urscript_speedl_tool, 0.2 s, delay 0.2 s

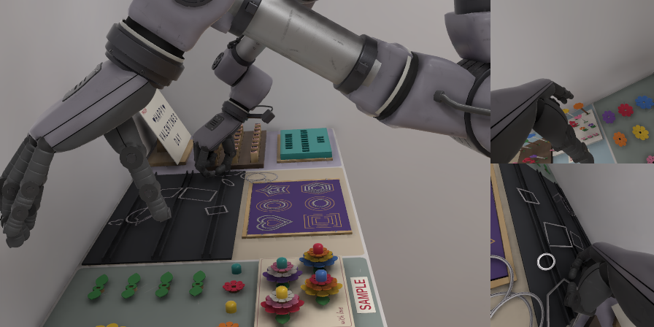R -103 493 1503, -10 99 13, -84 -1 -54, 0, tips 16 36 109, 22 56 110, 5 44 74, -11 40 66, -27 37 59. L -148 217 575, 0 100 0, 99 0 12, 96, tips 15 12 123, 26 -105 124, 5 -106 125, -16 -106 122, -40 -102 103. Base. Camera 500, -2 30 95, 100 7 0

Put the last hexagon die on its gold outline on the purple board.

speedl(in_tool([0.002, -0.002, -0.001, 0.00, 0.00, 0.00]), a=5) # right
rq_move(255) # right
set_thumb([0.000, 0.000, 0.000]) # right
set_index([0.000, 0.000, 0.000]) # right
set_middle([0.000, 0.000, 0.000]) # right
set_ring([0.000, 0.000, 0.000]) # right
set_little([0.000, 0.000, 0.000]) # right
speedl(in_tool([0.000, 0.000, 0.000, 0.00, 0.00, 0.00]), a=5) # left
rq_move(0) # left
set_thumb([0.000, 0.000, 0.000]) # left
set_index([0.000, 0.000, 0.000]) # left
set_middle([0.000, 0.000, 0.000]) # left
set_ring([0.000, 0.000, 0.000]) # left
set_little([0.000, 0.000, 0.000]) # left
set_base([0.000, 0.000, 0.00])
